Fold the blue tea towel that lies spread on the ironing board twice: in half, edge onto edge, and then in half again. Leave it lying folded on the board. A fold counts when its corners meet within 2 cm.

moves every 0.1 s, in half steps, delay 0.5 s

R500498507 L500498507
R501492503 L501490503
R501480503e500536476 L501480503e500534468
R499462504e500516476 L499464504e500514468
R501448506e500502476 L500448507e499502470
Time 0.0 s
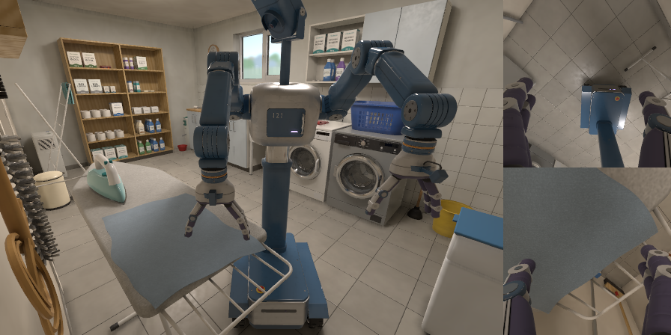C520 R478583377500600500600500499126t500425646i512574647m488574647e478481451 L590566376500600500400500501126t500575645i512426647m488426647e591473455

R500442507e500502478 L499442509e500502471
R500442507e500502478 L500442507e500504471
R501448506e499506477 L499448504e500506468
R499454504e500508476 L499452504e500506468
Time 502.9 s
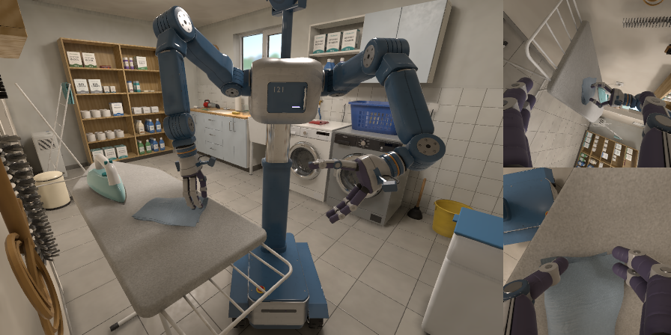C520 R458581419519598497487500401062t500467645i512543647m488548647e439453466 L543555378409541496459409499126t500576646i512426647m488426647e595474444

Rm500506500
Rm500505500
Rm500506499
Rm500506499
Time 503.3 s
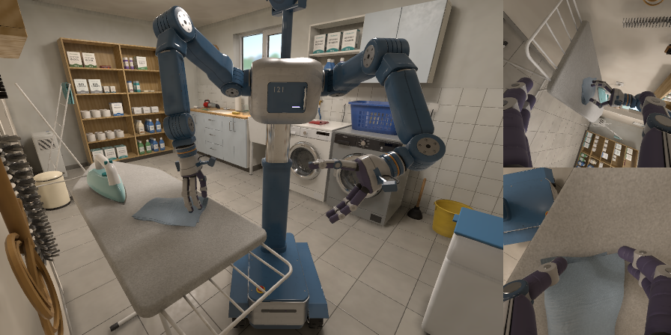C520 R458581419519598497487500401071t500466645i512546647m488562646e439453466 L543555378409541496459409499126t500576646i512426647m488426647e595474444

Rm500506499
R493496510501500503500m500505499
R495496511505500513500m500505499
R495498514512502525500m500505499
R498500513516502530500m500505499
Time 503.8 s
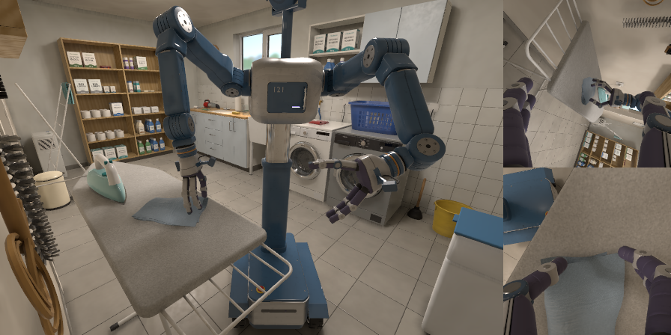C520 R458581419519598497487500401075t500466645i512546647m488571645e439453466 L543555378409541496459409499126t500576646i512426647m488426647e595474444

R499500509515500532500m500505498
R499502509515500532500m500505498
R498502511515502532500
R498502511514502529500
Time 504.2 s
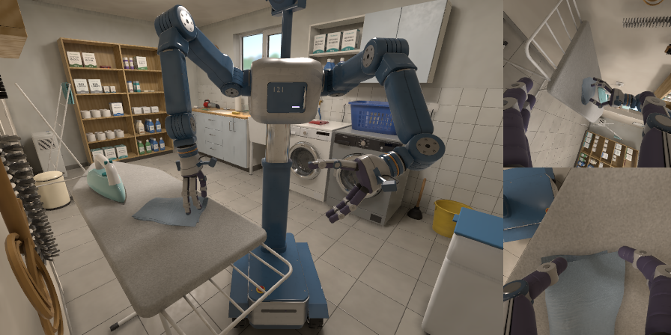C520 R458581419511599501487503401078t500466645i512546647m488578644e445451463 L542555378409541496459409499126t500576646i512426647m488426647e595474444

R498504511514500529500
R498512511514500529500
R499518509512500525500
R498520506507500514500
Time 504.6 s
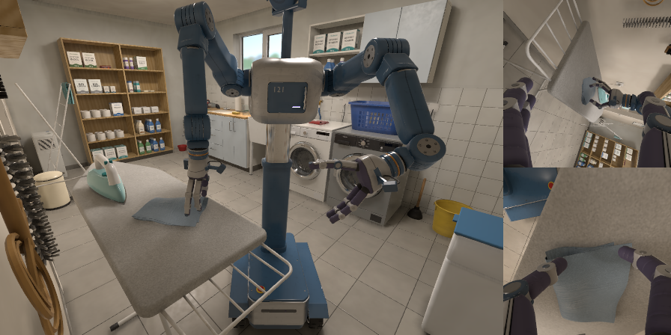C520 R458582420490599512485510402081t500466645i512546647m488583642e461451456 L543555378409541496459409499126t500576646i512426647m488426647e595474444

R497520505
R495520504
R497518505
R498510503
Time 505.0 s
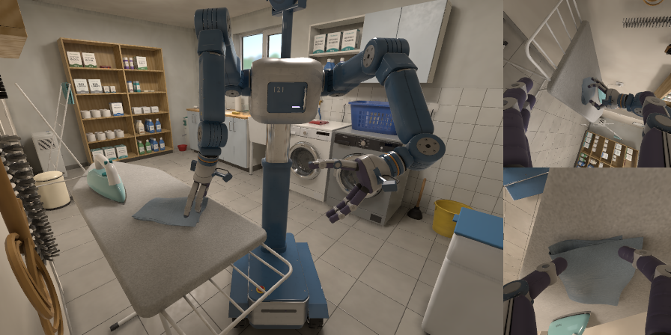C520 R457584422471593522482517403082t500466645i512546647m488584642e474456451 L543555378409541496459409499126t500576646i512426647m488426647e595474444

hold
R499498504
hold
hold
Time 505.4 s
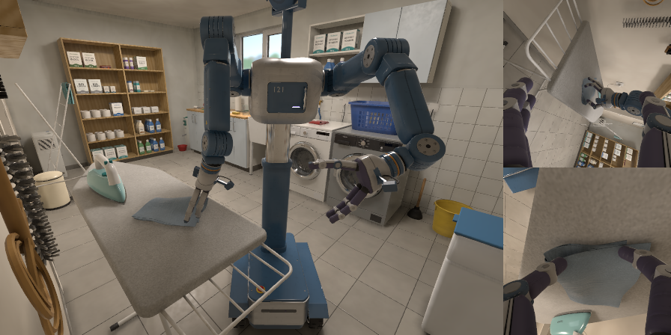C520 R457588422469592523481518403082t500466645i512546647m488584642e475460449 L543555378409541496459409499126t500576646i512426647m488426647e595474444

hold
hold
R497498505
hold
